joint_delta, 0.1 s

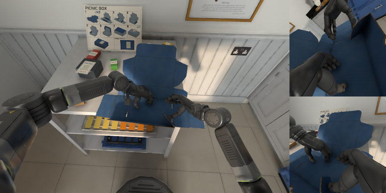R joints 5 23 -14 109 51 -52 23, 441 -94 924, 4 69 -72, 99 9 14, 68, tips 14 6 124, 21 89 125, 4 89 125, -12 90 122, -27 89 109. L joints 61 28 -81 80 81 -46 -25, 492 32 877, 0 0 -100, -34 94 0, 51, tips 15 -14 124, 21 -81 125, 4 -79 125, -13 -80 122, -27 -82 109. Torso joints 388. Base. Head 3 51. Camera 65 4 1475, 63 3 -78, 5 -100 0

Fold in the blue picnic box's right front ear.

R502530524508507476492500t502499500i500501500m500500500r500500500l499502499 L491500498493499508493497t501498500i500501500m500498500r500500500l500500500 B500500500
